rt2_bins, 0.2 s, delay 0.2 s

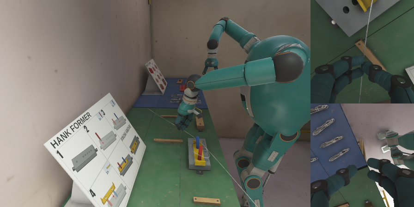R 300 -222 190, 0 1 -100, -94 34 0, 16, tips 0 -17 145, 12 16 147, -12 16 147. L 496 343 88, 23 -22 -95, 64 77 -2, 0, tips 0 7 144, 12 -5 144, -12 -5 144. Base. Camera 488 1163 494, 14 -93 -33, -99 -14 -3

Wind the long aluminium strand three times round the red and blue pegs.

0 128 128 128 128 128 128 221 128 128 128 128 128 128 128 128 128 130 133 132 123 122 144 255 128 128 128 128 128 128 128 128 128 128 128 128
